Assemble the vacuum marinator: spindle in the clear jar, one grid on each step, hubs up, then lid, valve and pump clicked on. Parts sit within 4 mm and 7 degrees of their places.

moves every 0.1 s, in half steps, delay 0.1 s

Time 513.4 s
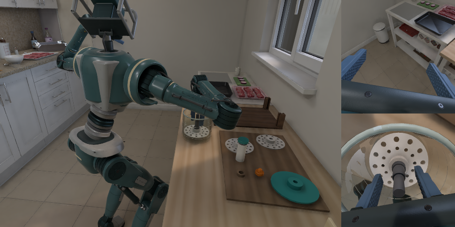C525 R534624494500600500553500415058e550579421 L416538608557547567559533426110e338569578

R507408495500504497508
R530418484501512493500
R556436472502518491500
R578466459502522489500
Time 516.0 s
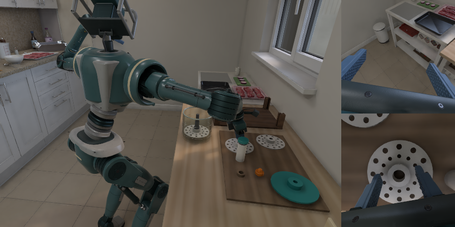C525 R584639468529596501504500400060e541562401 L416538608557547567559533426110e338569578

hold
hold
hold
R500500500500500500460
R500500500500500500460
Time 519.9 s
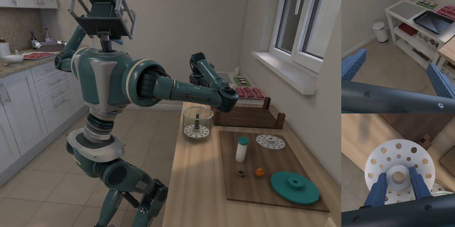C525 R543603528519596522576500435040e555577451 L416538601558547567559533426110e338569573

B455469500
B454468500
B456469501
B460472501
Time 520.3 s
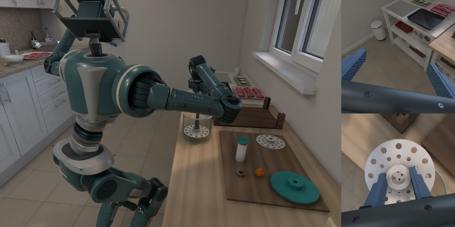C525 R540603505519596522576500435040e552577429 L413538577558547567559533426110e335569551

B468478500
B479485500
B490493500
hold
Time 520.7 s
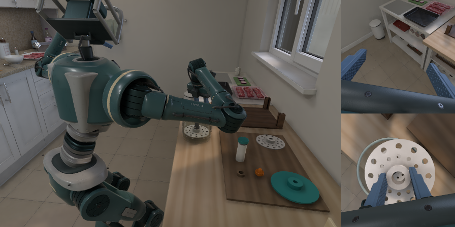C525 R538603490519596522576500435040e550577411 L410537562557547567559533426110e332569533

hold
hold
hold
hold
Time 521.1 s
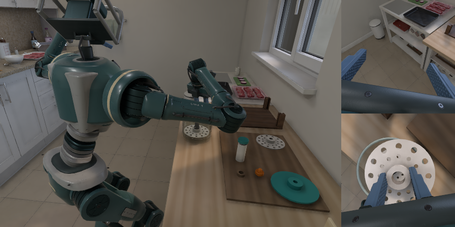C525 R538603490519596522576500435040e550577411 L410538563557547567559533426110e332569533

hold
R500508500
R499516502
R492516509
R486510517
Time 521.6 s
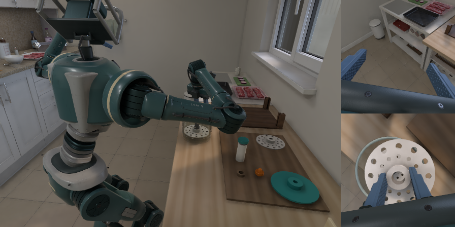C525 R538605490519596522576500435040e550577411 L410538562557547567559533426110e332569532

R483504520
R486504517
R491510511
R497522503
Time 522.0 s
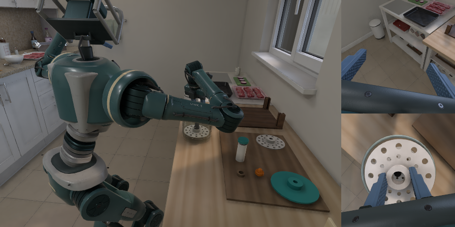C525 R535607494519596522576500435040e549578415 L410538562557547567559533426110e332569532

R500538500
R500550500
R500552500
R500546500
